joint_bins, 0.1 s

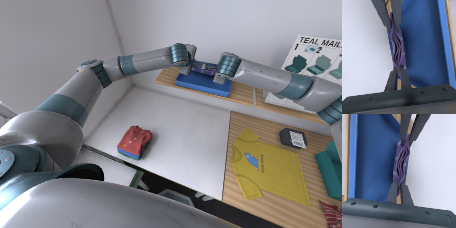R joints 82 22 -87 100 29 -79 -5, 795 -36 1257, 82 4 -57, 57 -5 82, 11. L joints 74 32 -74 102 32 -69 -25, 808 102 1260, 80 -17 -57, -57 5 -82, 10. Torso joints 941. Base. Head 18 52. Camera 129 24 1659, 58 19 -79, 31 -95 0

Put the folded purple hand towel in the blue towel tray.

127 129 128 129 127 128 128 10 127 128 128 130 127 127 129 11 128 128 128 128 128 128
